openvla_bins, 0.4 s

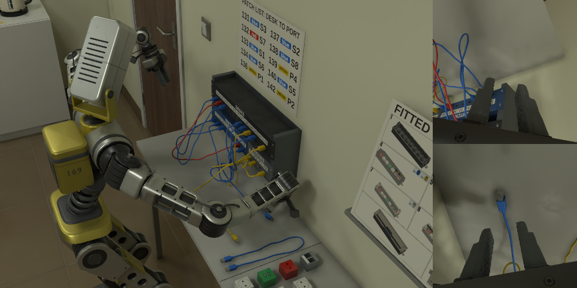R 188 220 1721, -17 46 87, -70 57 -43, 31. L -209 -259 2014, 40 82 41, 33 -54 77, 28. Base. Camera 1245, 0 -82 -57

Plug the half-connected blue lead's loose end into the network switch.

132 130 134 122 125 132 71 128 128 128 128 128 128 64 128 128 128
